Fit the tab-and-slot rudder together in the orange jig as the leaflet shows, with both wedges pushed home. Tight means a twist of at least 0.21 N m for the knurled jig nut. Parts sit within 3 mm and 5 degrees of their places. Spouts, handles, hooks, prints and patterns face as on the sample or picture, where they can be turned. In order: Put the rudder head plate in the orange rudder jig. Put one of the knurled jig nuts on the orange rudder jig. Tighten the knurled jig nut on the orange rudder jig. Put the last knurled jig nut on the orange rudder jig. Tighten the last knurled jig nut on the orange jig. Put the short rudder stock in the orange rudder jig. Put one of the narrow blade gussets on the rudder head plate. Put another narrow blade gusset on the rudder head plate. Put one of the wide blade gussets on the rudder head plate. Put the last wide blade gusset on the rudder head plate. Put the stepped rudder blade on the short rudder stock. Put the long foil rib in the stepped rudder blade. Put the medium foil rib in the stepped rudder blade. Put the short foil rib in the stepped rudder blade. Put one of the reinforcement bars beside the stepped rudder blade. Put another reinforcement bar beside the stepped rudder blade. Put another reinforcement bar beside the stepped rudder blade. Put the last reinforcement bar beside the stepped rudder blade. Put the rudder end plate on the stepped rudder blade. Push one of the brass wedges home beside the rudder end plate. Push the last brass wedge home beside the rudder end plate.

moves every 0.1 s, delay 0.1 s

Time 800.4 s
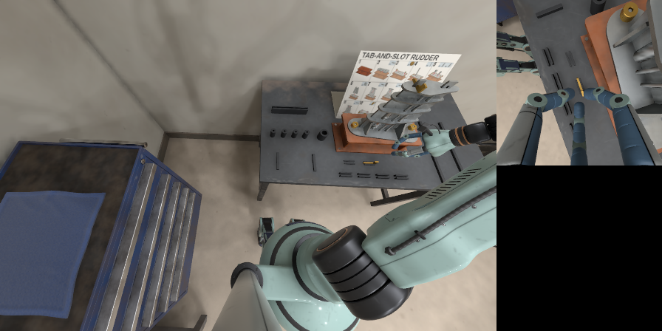C569 R651654323458590512571524566017t500483647i514509647m486508647e614542280

R509542503503479505500
R507536502503484504500
R504526502502492502500
R501517501
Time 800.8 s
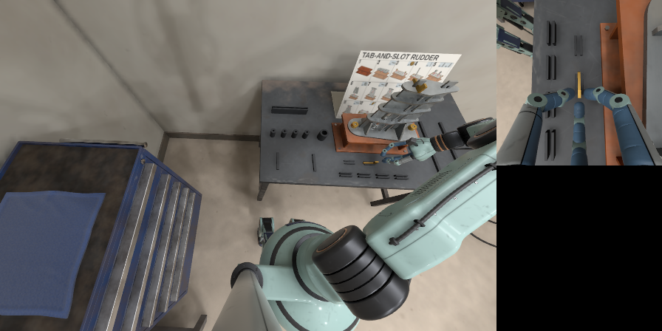C569 R654671324450586502547525584017t500483647i514509647m486508647e624564285

R500508500500499499500
hold
hold
R500500500500501500500
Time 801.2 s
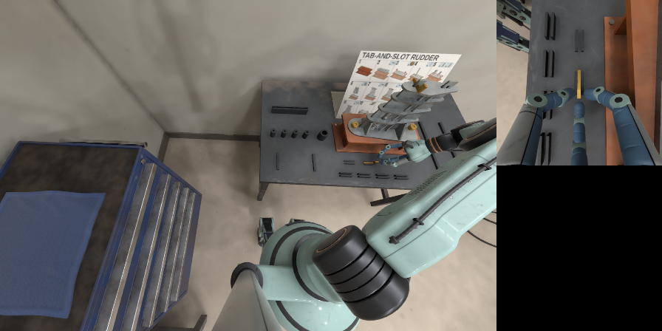C569 R654674324450587502546525585017t500483647i514509647m486508647e625569286

R500502500
R499508500
R498515500
R498516500
